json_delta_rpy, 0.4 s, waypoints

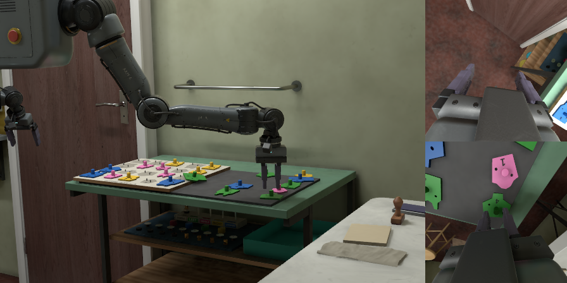R 248 -722 53, 0 0 -100, 31 -95 0, 30. L 437 330 130, 42 9 -91, 20 -98 0, 94. Base. Camera -1615 -1204 503, 93 34 -16, 34 -94 -3

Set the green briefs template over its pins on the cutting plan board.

{"right": {"position": {"x": -0.3, "y": 0.0, "z": -12.2}, "rotation": {"roll": -0.3, "pitch": -0.1, "yaw": -0.2}}, "base": {"forward": 0.0, "left": -0.1, "turn_left": 0.0}}
